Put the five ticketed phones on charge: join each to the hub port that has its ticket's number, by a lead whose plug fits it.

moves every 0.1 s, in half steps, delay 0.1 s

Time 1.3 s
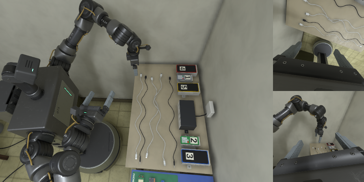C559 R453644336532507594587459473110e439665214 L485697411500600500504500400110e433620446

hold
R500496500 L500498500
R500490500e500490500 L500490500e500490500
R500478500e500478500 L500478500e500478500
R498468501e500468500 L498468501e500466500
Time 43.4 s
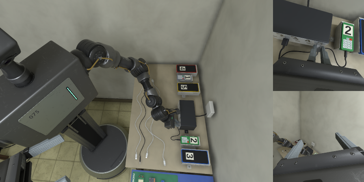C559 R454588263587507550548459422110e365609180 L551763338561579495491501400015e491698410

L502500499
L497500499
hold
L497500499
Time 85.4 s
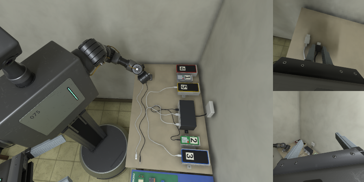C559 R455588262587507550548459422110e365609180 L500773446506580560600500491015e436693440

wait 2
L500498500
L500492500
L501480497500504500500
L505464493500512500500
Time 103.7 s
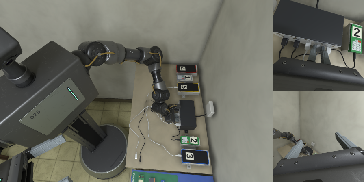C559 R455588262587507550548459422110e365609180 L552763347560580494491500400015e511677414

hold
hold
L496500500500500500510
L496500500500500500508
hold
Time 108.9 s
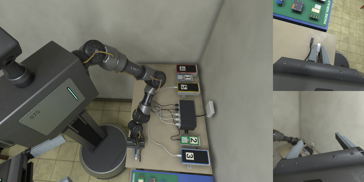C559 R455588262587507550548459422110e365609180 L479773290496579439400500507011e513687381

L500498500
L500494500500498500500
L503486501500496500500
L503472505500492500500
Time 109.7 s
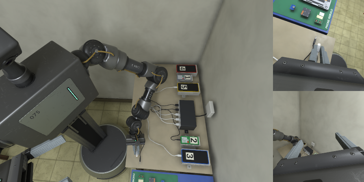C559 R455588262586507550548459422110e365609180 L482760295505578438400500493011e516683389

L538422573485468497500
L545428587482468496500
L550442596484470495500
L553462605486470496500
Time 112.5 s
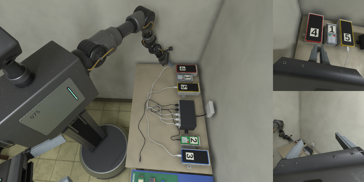C559 R455588262587507550548459422110e365609180 L555752456563577490486499401011e501638448

L508526527501488506500
L503512510
L499504503
hold
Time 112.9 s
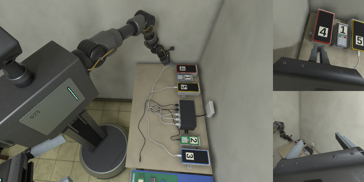C559 R455588262587507550548459422110e365609180 L557755460561579494491500400011e501642447

hold
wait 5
L501508497
L502516492
L501524490
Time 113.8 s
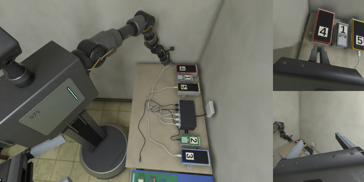C559 R455588262587507550548459422110e365609180 L557757459561579494491499400011e501643447

L503528489
L504526491
L504522491
L504514495
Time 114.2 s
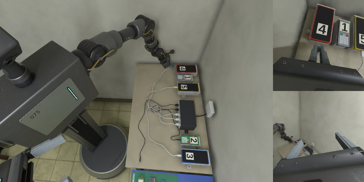C559 R455588262587507550548459422110e365609180 L558762457561579494491499400011e501649445

L507506496
L511500499
L512500498
L512500498
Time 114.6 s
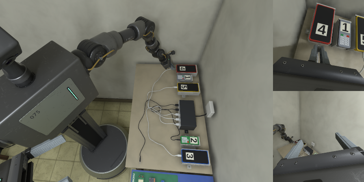C559 R455588262587507550548459422110e365609180 L560763457562579494491500400011e501650445

L512500498
L515500499
L520500498502500499500
L524500498
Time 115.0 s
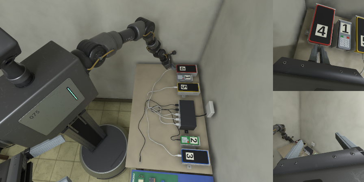C559 R454588262586507550548459422110e365609180 L561763457561579494491500400011e501650444

L526500497
L524500498
hold
hold
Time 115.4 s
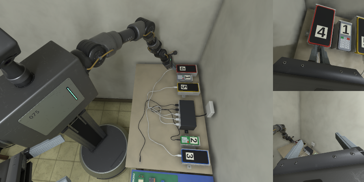C559 R454588262587507550548459422110e365609180 L562763456560580495491500400011e501650444

L513498500
L507498501
L504498500
L500498500
hold
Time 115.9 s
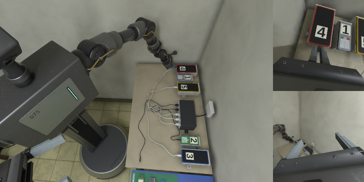C559 R455588262587507550548459422110e365609180 L562763456561579495491500400011e501650444

hold
R500500500 L500498500499500498510
L500498500499500498508
L500500500500500500500
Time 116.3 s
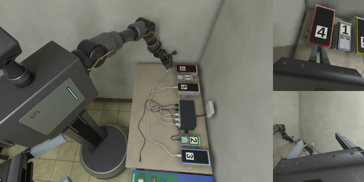C559 R455588262587507550548459422110e365609180 L562763456562579494491500400021e501650444

hold
R497500499 L499500498
L497494499
L496484500
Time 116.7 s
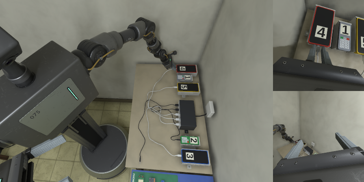C559 R455588262587507550548459422110e365609180 L562763456561579494491500400019e501650444

L489470497500502500500
L483458489499504498500
L476444472499510494500
L471436452497518490500
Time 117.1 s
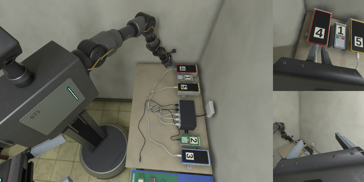C559 R455588262587507550548459422110e365609180 L559754454563578492488500401019e501641447

L465438423497526490500
L461448400496530489500
L455466383497532490500
L451482376496530493500
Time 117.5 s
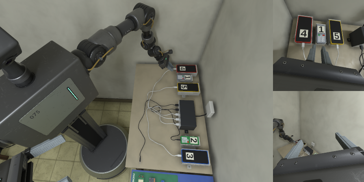C559 R455588262587507550548459422110e365609180 L550744435565573478469500405019e501631449

L449494373497530495500
L447498369498530496500
L447500369496530497500
L446500368496530497500
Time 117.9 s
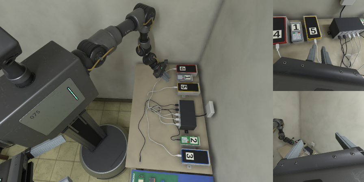C559 R455588262587507550548459422110e365609180 L539743409561571464450500414019e501633448

L445500370496530497500
L445500370498528496500
L445498370498528496500
L446498372497530499500
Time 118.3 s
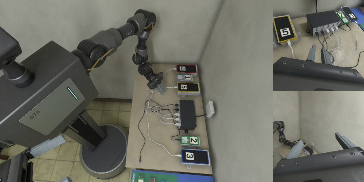C559 R455588262587507550548459422110e365609180 L528743382554569452433500426019e502642446

L444500373497530499500e513550474
L443500371497530499500
L444500373500528500500
L444500376501528502500
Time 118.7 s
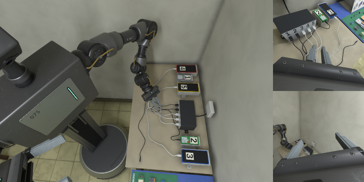C559 R455588262587507550548459422110e365609180 L516743355543568441419500441019e505653440

L443498374500528500500
L444498376500528500500
L444500376500530500500
L445500375500530500500e526558422
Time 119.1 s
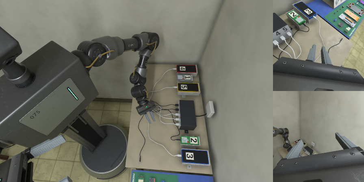C559 R455588262587507550548459422110e365609180 L504743329531568433409501459019e507667429

L445508378501528502500e528554409
L446518384504528503500
L446536393511530503500
L452552403515532503500
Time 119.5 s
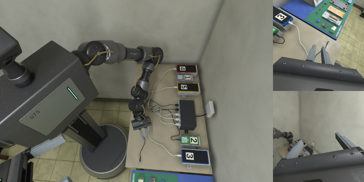C559 R455588262587507550548459422110e365609180 L493747305516570431402501479019e512678409

L459562417518532504500
L469566430518530504500
L478560448513526502500e510514415
L484548463507522501500
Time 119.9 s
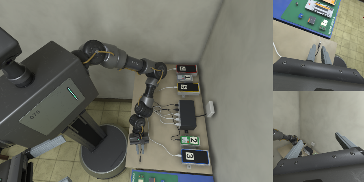C559 R455588262587507550548459422110e365609180 L486760289500578437400500500019e515683388

L492532477503516501500
L497518486500510500500
hold
L497502499500502500500
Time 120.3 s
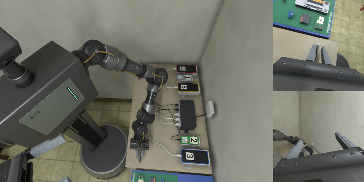C559 R455588262587507550548459422110e365609180 L485765286495578438400500508019e515685382

hold
hold
L499504498
L501510497
L501518497500502500500
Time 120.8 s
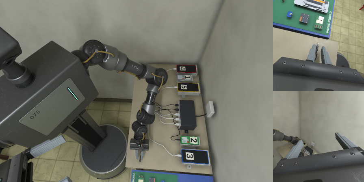C559 R455588262587507550548459422110e365609180 L485766285495579438400500509019e515685382

L501524497
L500526496500502500500
L503526496
L501520497500502500500
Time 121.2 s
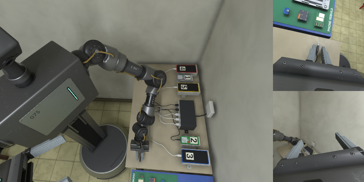C559 R455588262587507550548459422110e365609180 L485771285494579438400500510019e513687380

L499514498
hold
hold
hold
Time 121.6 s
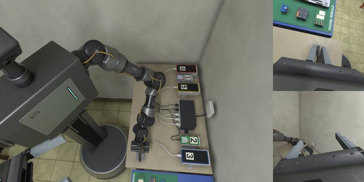C559 R455588262587507550548459422110e365609180 L485773284494579438401500511019e512688379

L500500500500500500481
hold
hold
hold
hold
